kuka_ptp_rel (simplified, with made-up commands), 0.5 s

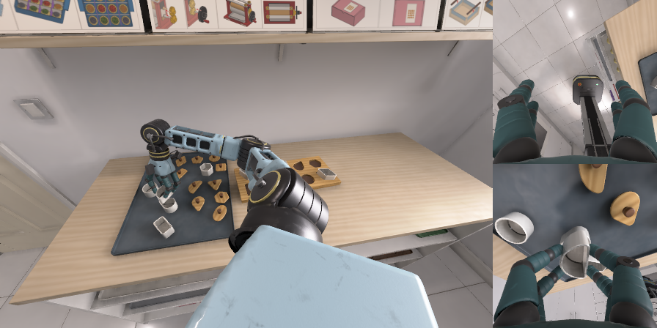R joints 41 58 -32 90 -99 96 23, 495 -340 101, 3 27 -96, -100 7 -1, 30, tips 19 -23 130, 19 23 131, -19 24 131, -19 -23 131. L joints 120 31 -106 71 -66 98 -52, 545 190 312, 0 0 -100, 0 -100 0, 112, tips 19 66 131, 19 -66 131, -19 -66 131, -19 66 131. Torso joints 731. Base. Head -70 42. Camera 83 -80 578, 25 -70 -67, -94 -34 0

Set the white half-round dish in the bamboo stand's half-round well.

R: PTP_REL {A1 -23.00, A2 29.40, A3 6.16, A4 10.21, A5 21.25, A6 -13.03, A7 -29.01}
R: GRIP(15.3)
L: PTP_REL {A1 -0.06, A2 -0.06, A3 -0.01, A4 -0.14, A5 -0.01, A6 -0.01, A7 -0.08}
